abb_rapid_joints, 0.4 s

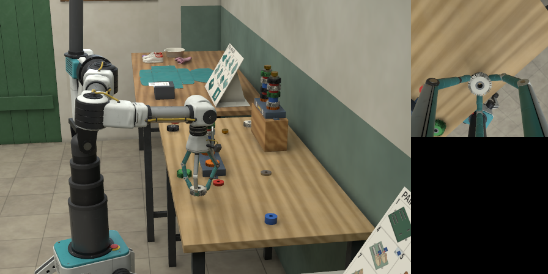R joints 92 115 -94 112 -92 84 0, 264 -553 58, 0 0 -100, -100 5 0, 50, tips 0 -30 199, 28 16 199, -28 16 199. Torso joints 301. Base. Camera -484 -2219 917, 40 85 -34, 91 -42 0
MoveAbsJ [91.7,115.0,-93.9,112.3,-91.8,83.7,-0.1], vmax, fine, tool0;
g_MoveTo 50.2;
Set_thumb [0.0,-30.4,198.6];
Set_index [27.5,16.4,199.3];
Set_middle [-27.7,16.3,199.1];
Set_torso [301.0];
Set_base [0.0,0.0,0.0];

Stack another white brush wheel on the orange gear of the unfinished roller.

MoveAbsJ [95.4,106.5,-82.1,115.8,-86.7,98.3,12.1], vmax, fine, tool0;
g_MoveTo 35.6;
Set_thumb [0.0,-12.9,194.3];
Set_index [3.1,1.3,191.4];
Set_middle [-3.2,1.2,191.2];
Set_base [0.0,0.1,0.0];
